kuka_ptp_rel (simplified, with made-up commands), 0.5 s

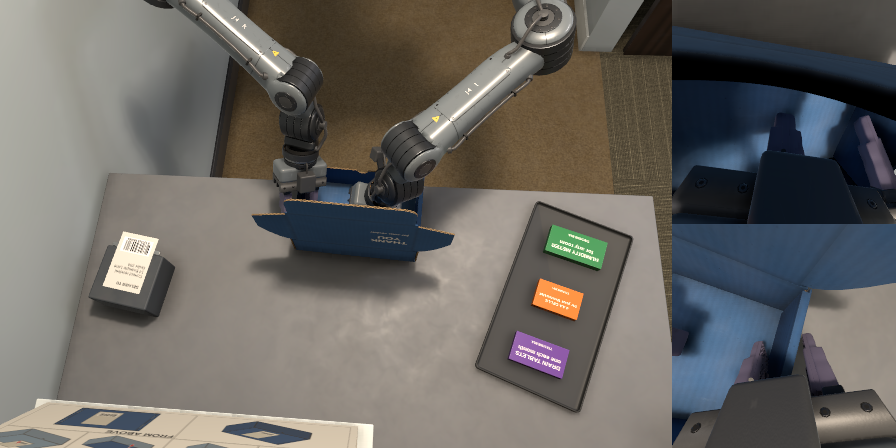R joints 107 17 -120 94 -57 -21 133, 632 -88 845, 60 -3 -80, 42 -84 34, 42. L joints 93 16 -105 66 -60 21 147, 611 29 815, 2 -38 -93, 2 -93 38, 0. Torso joints 276. Base. Camera 1014 114 1903, -33 -11 -94, -16 99 -6

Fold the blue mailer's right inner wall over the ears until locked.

R: PTP_REL {A1 3.43, A2 3.87, A3 11.75, A4 -3.57, A5 -13.19, A6 20.46, A7 22.76}
R: GRIP(29.7)
L: PTP_REL {A1 1.42, A2 0.26, A3 -0.22, A4 0.84, A5 -1.29, A6 0.19, A7 0.60}
L: GRIP(17.0)
SET_torso({t1 1.1})
